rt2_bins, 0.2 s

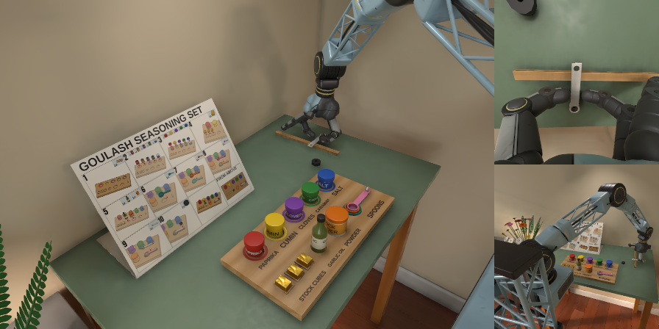R 795 -402 19, 9 1 -100, 99 12 9, 18, tips 0 -22 158, 30 122 159, 0 19 160, -30 119 162. Camera 166 518 686, 60 -55 -58, -70 -72 -5

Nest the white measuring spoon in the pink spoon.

0 128 128 124 128 128 128 237 128 131 128 128 128 128 128 123 128 128 129 127
